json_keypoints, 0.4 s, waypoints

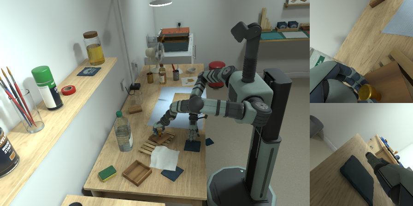R 344 -64 791, 8 28 -96, 26 92 29, 25, tips 47 87 63, 23 120 81, 3 129 85, -15 122 82. L 573 -76 851, -1 0 -100, -92 40 1, 20, tips 13 -23 104, 18 -56 105, 4 -55 104, -10 -52 102. Base. Camera 523 1100 1858, 4 -84 -54, -99 2 -10
{"right": {"points": [334.4, -97.5, 905.7, 338.1, -84.9, 784.3, 349.9, -43.4, 797.3], "thumb": [47.0, 87.2, 62.6], "index": [22.8, 120.2, 81.0], "middle": [3.3, 129.4, 85.4], "ring": [-14.8, 121.7, 81.9]}, "left": {"points": [573.6, -76.5, 970.8, 554.3, -67.9, 850.9, 591.4, -84.1, 850.6], "thumb": [12.8, -22.6, 104.3], "index": [17.7, -56.1, 104.9], "middle": [3.5, -55.2, 104.0], "ring": [-10.2, -52.4, 102.2]}, "base": [0.0, 0.0, 0.000]}

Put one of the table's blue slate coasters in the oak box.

{"right": {"points": [334.2, -97.7, 905.7, 337.9, -85.0, 784.3, 349.7, -43.6, 797.4], "thumb": [46.9, 87.3, 62.7], "index": [22.5, 119.6, 81.8], "ring": [-14.5, 122.0, 81.6]}, "left": {"points": [573.7, -76.5, 965.2, 561.2, -70.9, 845.3, 584.8, -81.1, 845.2], "thumb": [15.7, -41.5, 98.4], "index": [16.5, -42.4, 101.0], "middle": [3.8, -51.5, 102.6], "ring": [-10.2, -52.6, 102.2]}, "base": [0.1, 0.1, 0.000]}
